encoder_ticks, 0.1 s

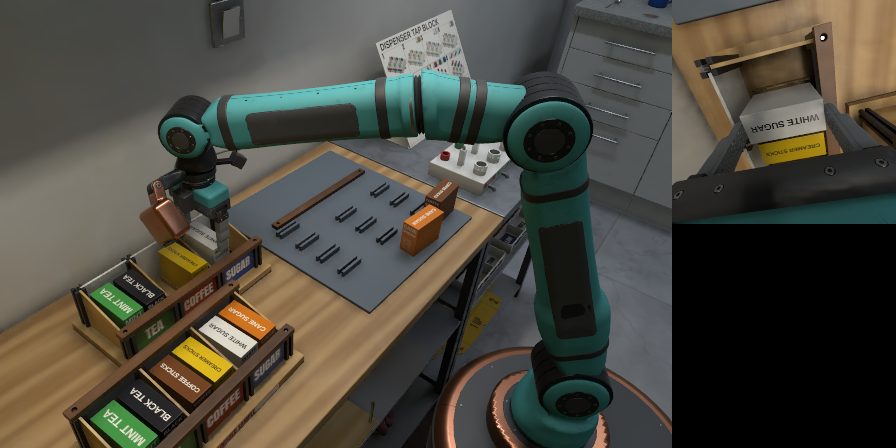R joints -32 16 87 0 77 -61, 702 402 115, 0 0 -100, -100 -5 0, 91. Camera 20 881 780, 48 -62 -62, -77 -64 5
1682,2231,3033,2044,2926,1357,91

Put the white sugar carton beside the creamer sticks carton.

1682,2233,3050,2045,2906,1356,89
